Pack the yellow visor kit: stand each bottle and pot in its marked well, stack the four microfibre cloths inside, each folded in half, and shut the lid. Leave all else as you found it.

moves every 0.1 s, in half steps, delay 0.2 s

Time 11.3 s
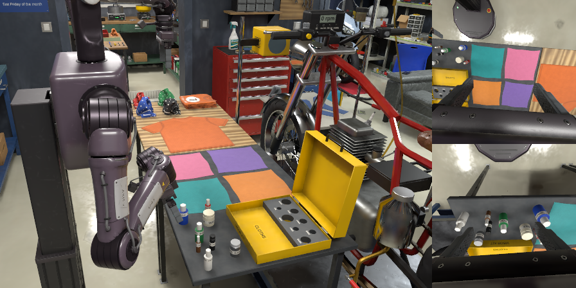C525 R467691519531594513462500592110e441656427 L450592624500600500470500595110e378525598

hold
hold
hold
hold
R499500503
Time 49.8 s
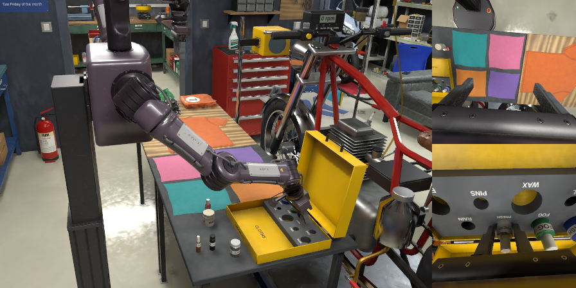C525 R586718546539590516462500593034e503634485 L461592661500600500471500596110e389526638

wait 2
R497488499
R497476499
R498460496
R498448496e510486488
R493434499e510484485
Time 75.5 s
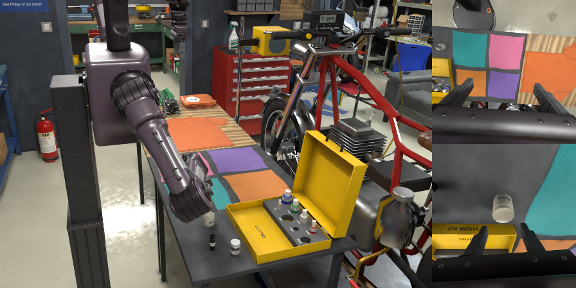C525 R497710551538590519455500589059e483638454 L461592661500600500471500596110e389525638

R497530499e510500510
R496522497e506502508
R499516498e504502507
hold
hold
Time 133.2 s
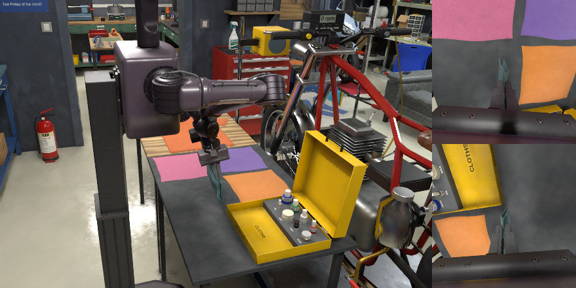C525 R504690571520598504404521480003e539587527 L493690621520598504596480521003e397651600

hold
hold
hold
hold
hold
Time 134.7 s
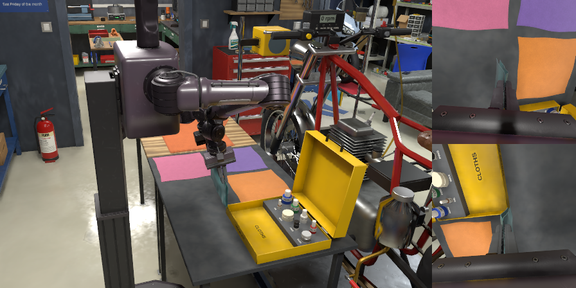C525 R511690565521598505405522479003e541585516 L500690614521598505595479521003e401654610

R552498445501496497500 L548496445
R554496444501496497500e485498395 L549496442501498497500
R553496442501498497500e474518383 L550496440500496496500
R553498442501498497500e468520388 L549498442500496496500
R554498444501498497500e460516399 L549498442500498496500
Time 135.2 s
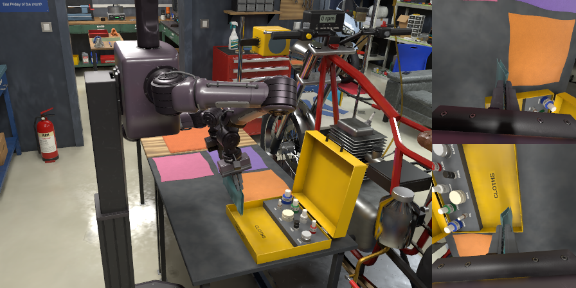C525 R526689551524597506406525476003e540581492 L513689600523597506594476523003e417659620

R553496447500496496500e455516411 L550496444500498496500
R552496445500496496500e454506422 L548496445
R550498449501498497500 L545496449501498497500
R545498453501498497500 L543496452500498496500
R543496457500498496500e460510455 L538498457500498496500
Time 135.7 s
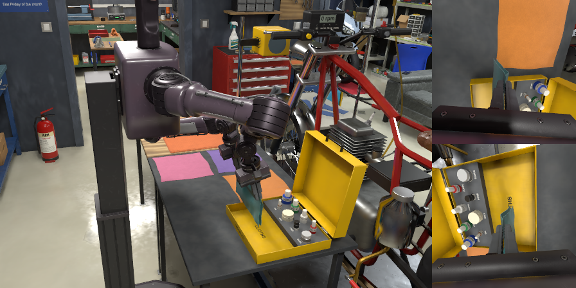C525 R541689535526596508407527474003e528585465 L527689584526596508593473526003e437660620

R538496462500498496500 L533498460
R534498466501498497500 L531498465499498498500
R532500471501498497500 L529498469498496496500
R528500476501498497500 L527500474500498496500
R525502482 L524502481
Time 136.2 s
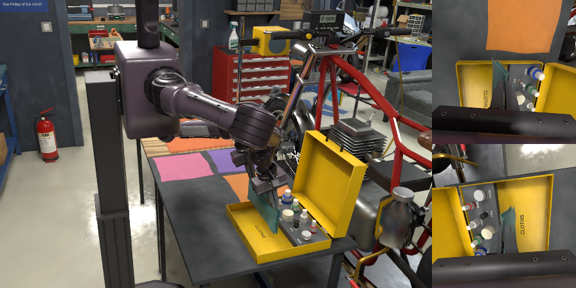C525 R554689523528595509409530472003e518586453 L538689572528596509592471528003e452658617

R524504485 L522504486499498498500
R523506488 L523508488
R523508492 L523510492
R523512497 L522512495
R522516502499498498500 L522514502
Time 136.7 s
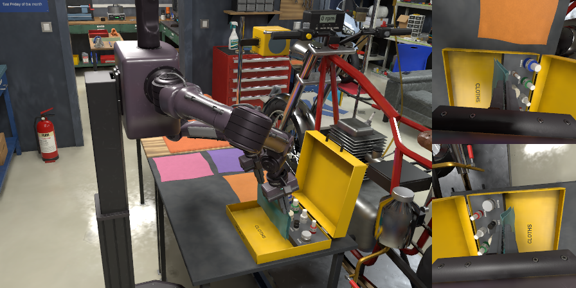C525 R562690518529595510409531471003e516587451 L546690566529595510590469529003e460655615

R520518508 L519518506
R518516509 L518518509
R517516507 L515516508
R504516503 L504516503
R492514498 L493514499
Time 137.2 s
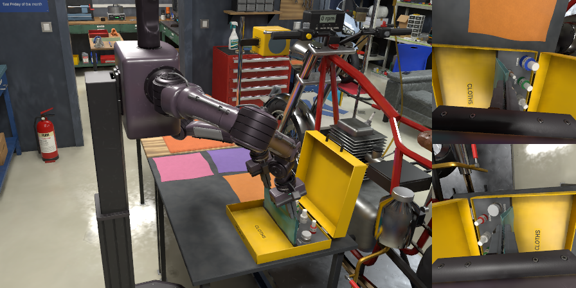C525 R568695518529595510410531471003e520588454 L553695567529595509590469529003e464653614

R485510497 L485512497
R480510497 L480510497
R479510495 L478512498
R479512495 L480512497
R480514497 L479514495
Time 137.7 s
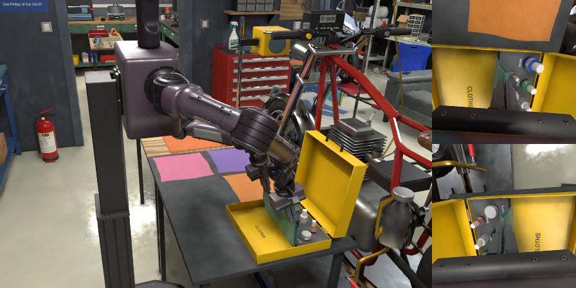C525 R567699518530595510410531471003e520590455 L552699566530595509590469529003e464653615

R479514495 L479516495
R479516495501500502500 L480516497501500502500
R479518495499500503500 L480516497
R480518497 L479518495498500501500
R481516499 L480518497
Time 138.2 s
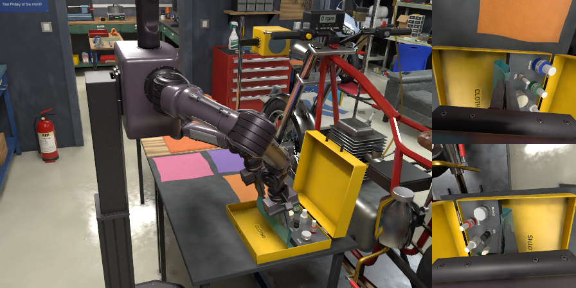C525 R562704516529595510409531471003e519591454 L547704565529595510591469529003e461654617

R483512498 L485512497
R487508498 L488508499
R493502499 L493504499501500502500
hold
hold
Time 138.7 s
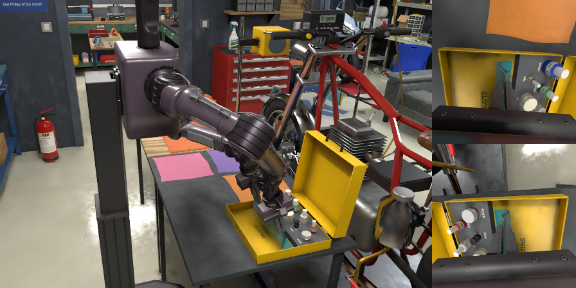C525 R558708515528595509409530471003e518593454 L543708563528595509591470529003e459655618

hold
hold
L496498502
R497496504 L496498505
hold
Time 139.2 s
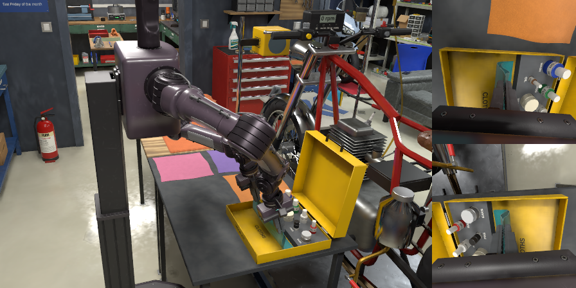C525 R558708515528595509409530471003e518593453 L542708563528596509591471529003e459655618

hold
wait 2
R493504499499500503500 L493502499
R487508498 L488508499
R483514498 L483514498498500501500
R479520495499500503500 L479520495497500504500
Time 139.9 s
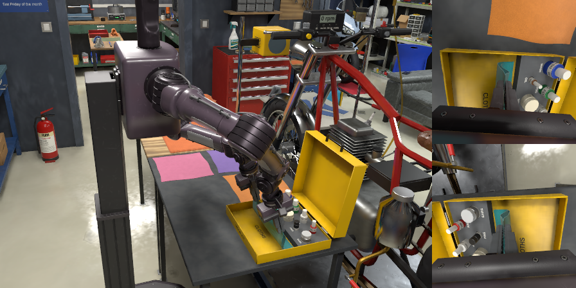C525 R558708515528596509409530471003e519593454 L542708564528596509591471529003e459655618

R477522494497500504500 L477522494
R477522494499500503500 L476524493499500503500
R474524493499500503500e496518500 L475526495497500504500
R474526493497502504500e492526498 L475524495
R474524493497502504500e497522504 L475522495499500503500
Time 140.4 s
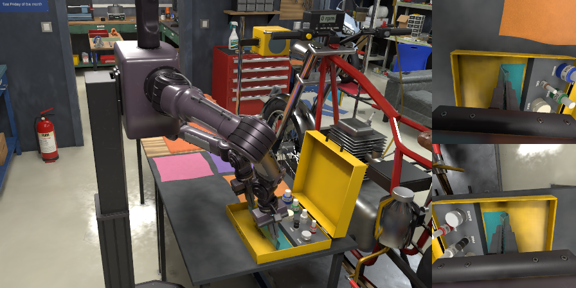C525 R553714514525596508408526470003e519595454 L537714562525596508592473530003e457656618

R477522494500500504500 L477522494499500503500
R479520495 L479522495497500504500
R482516496499500503500 L480518497
R482514496 L482516496499500503500
R483514498499500503500 L485514497
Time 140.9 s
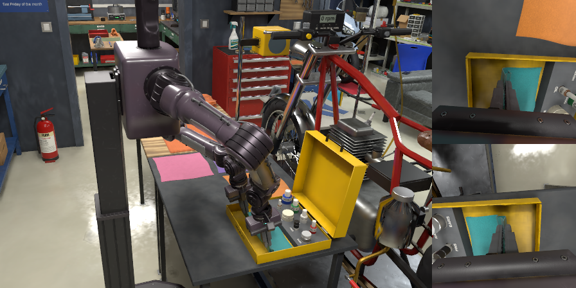C525 R546721512522597507407523471003e518599454 L531721560522597507593477530003e454657618

R486512499 L487510498
R488508499 L488508499498500501500
R493504499
L496500500
hold
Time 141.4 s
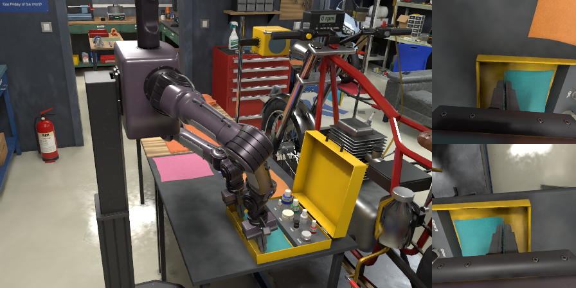C525 R543725511520598507407521471003e518601455 L528725559521598506593478530003e452657619

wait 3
R498498501498500501512 L498500501500500500513
hold
R498498501500500500500
hold
L496498502
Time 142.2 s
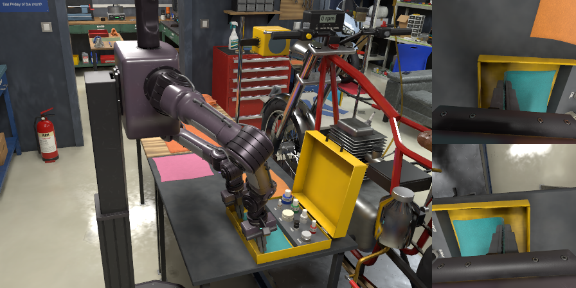C525 R543725511519598506407520470008e518601455 L527725559520598506593479530003e452657618

hold
R496494502 L496494502
R496488502 L498486501
R498480501 L498480501
R498472501 L498474501
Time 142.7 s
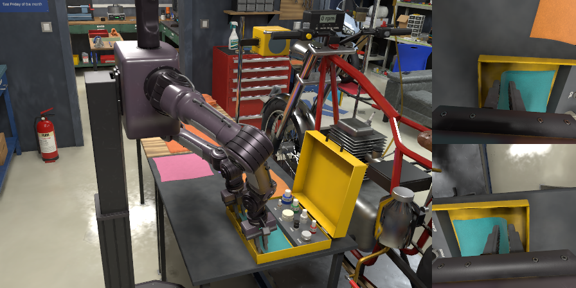C525 R543724511519598506407520470015e518601455 L527724559520598506593479530016e452658618

R498468501 L499470503
R499468503 L499468503
R502466504499500503505 L502466504501500502504
R504464507497500506500 L504464507499500507500
R505462509496500509510 L506464511497502511510
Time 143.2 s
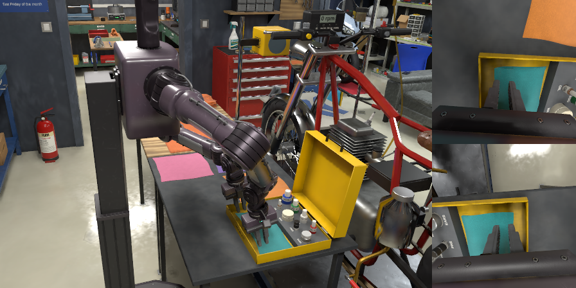C525 R543718511519598506407520470015e515598452 L527718559520598506593479530016e451658618

R507460512497500511500 L508462511498502513500
R507464512497500511504e519486515 L508464511498500513503
R505470509497500511500 L506470511498500510500
R503478505497502506500 L502480508498500505500
hold
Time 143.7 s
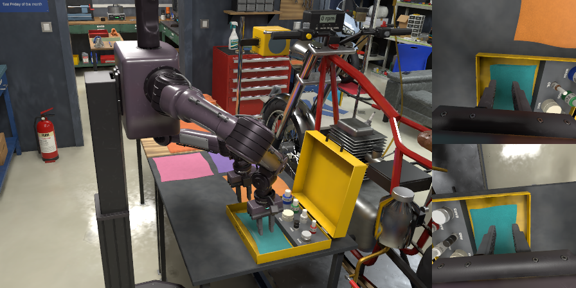C525 R545708513511599504405512470029e518595453 L530708562511599503595489530028e449658609

L498496501
R497496504 L498496501
R500492504499500503500 L499492503501500502503
R500490504 L500490504499502503500e503498496
R501492502 Le502498499
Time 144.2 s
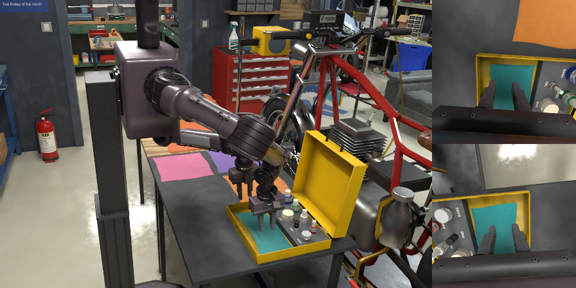C525 R545705514508600502405508471029e519594454 L530705562508600503595492530028e449658607

hold
L498498501
hold
hold
hold
R497498511500500500503 L497498511
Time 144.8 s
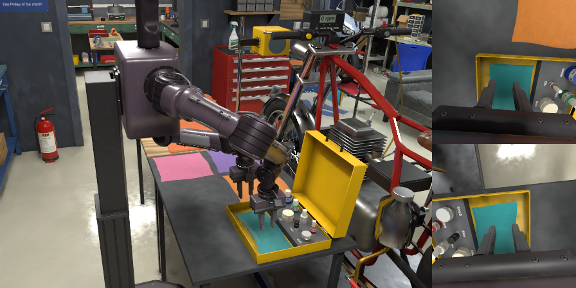C525 R546704514507600502405507471029e520593455 L531704563507600502595493529031e449658607

R496498522 L496498522
R496498536499500503500 L496498536499498503500
R496498548499498503506 L496498548499498503503
R496498561 L496500561
R497498572 L495500573500500500506
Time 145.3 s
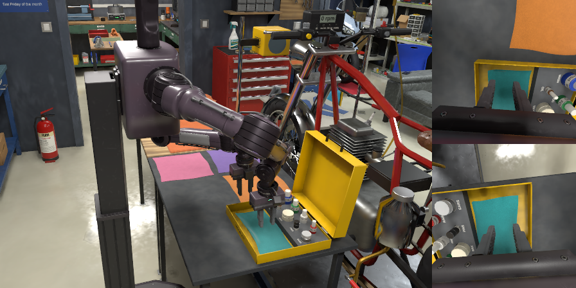C525 R546704520506600502405506470035e522594458 L531704568506600502595494530031e448658607

R495498580499500503500e544510570 L494498582499500503500
R494500587499500503505 L493498590499500503509
R495498593 L495500593
R495498593499500503503 L496500595501500502503
R494498591 L493498594500498504500
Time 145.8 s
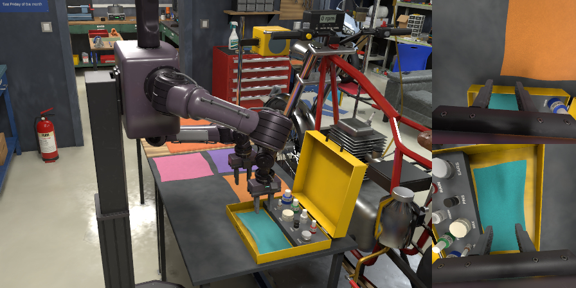C525 R545704541504600501405504470040e533597474 L530704590504600501595496530040e441660609

R494498591499498503503e522510588 L494498591
R494498591e516508591 L494498591
R497498592499500503504e510510592 L495500593499500503507e507500510
R500502593 L500502593e518498513
R505508590 L506506592501498502500
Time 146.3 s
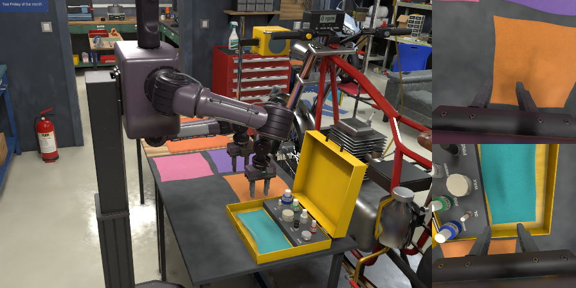C525 R544704564502600500405502469046e539601498 L529704614502600501595498531043e439660610

R518516581501498502500 L517516584501498502500
R531526572 L529528571
R541532555 L537532553
R543536538 L540534538
R540536524 L536534526
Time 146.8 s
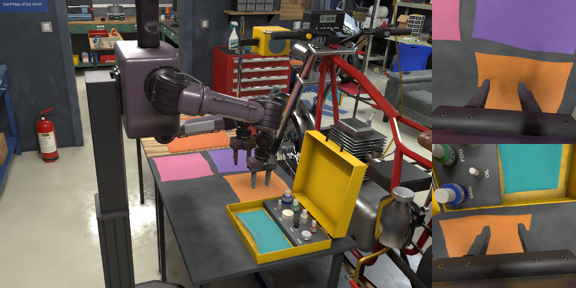C525 R549709590499600500405499469050e537605523 L534709639500600500595501531050e446659615

R532534517 L530532518
R523532513 L520534512
R513534507 L513536507
R506534503 L506534503
R502530499 L502530499
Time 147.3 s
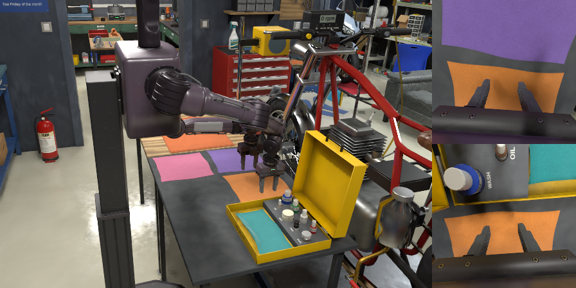C525 R558719596499600500405499469050e530611538 L542720645499600500595501531050e455656623

R498522496 L499522498
R498514496 L499514498
R497506495 L498506496
R495500496
hold
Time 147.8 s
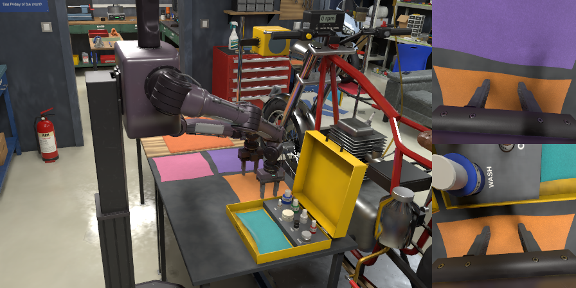C525 R559726597499600500405499469050e524617544 L543726646500600500595500531050e457655626

hold
hold
hold
R496498493 L500498496
R497498490 L499498494
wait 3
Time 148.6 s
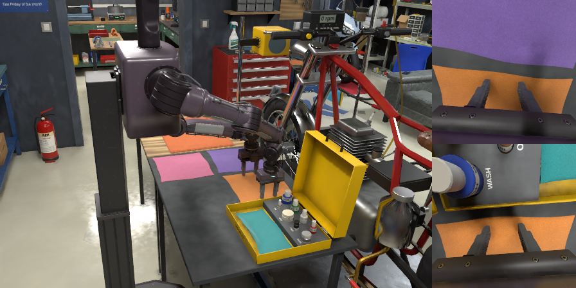C525 R559727596500600500405500469050e524617543 L543727645500600500595500531050e457655625

R495498496 L499498498
R495500496 L499500498
R495504496499500498500 L499502498
R495506496 L499504498
R496506497 L499506498
L499508498
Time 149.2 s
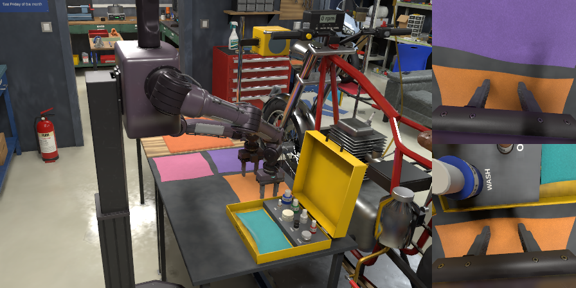C525 R559727596500600500405500469050e524617544 L543727645500600500595500531050e457655626

L499510498
hold
hold
R496508497 L497508499
hold
L497506499
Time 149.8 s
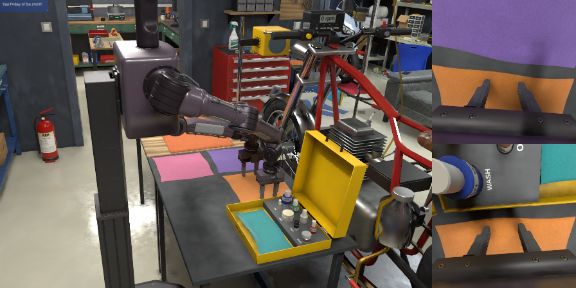C525 R559727596500600500405500469050e523618545 L543727645500600500595500531050e458655626

R496506497500500500490 L497506499498500501490
R495506496500500500490 L499506498500500500490
R495506496500500500490 L499508498500500500490
hold
R496506497500500500490 L496506497500500500490
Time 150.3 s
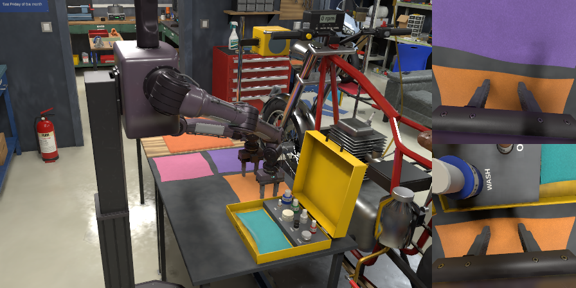C525 R559727596500600499405500469050e523618546 L543727645500600500595500531048e458655626

R496506497502500499490 L495506498500500500490
R495506496502500499490 L495506498498500501490
R497506495500500500490 L496506497498500501490
R500504496500500500490 L496506497500500500490
R498504496500500500490 L496506497500500500490
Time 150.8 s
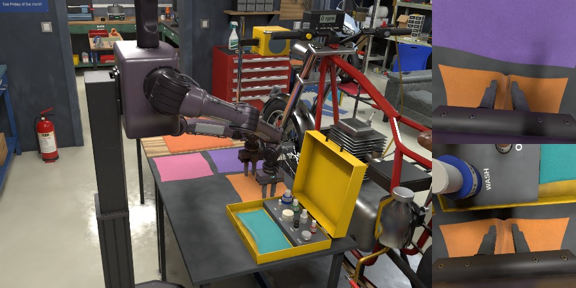C525 R559727596500600500405500469025e523618545 L543727645500600500595500531024e458655626

R497506495500500500491 L496508497500500500492
R495506496500500500492 L496508497500500500493
R495504496500500500495 L495506498
hold
R497506495
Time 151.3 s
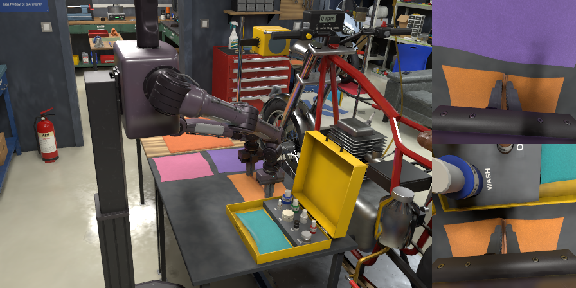C525 R559727596500600499405500469004e522618546 L543727645500600500595500531007e457655626

hold
hold
hold
R497504495
hold
R497506495
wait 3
R497504495
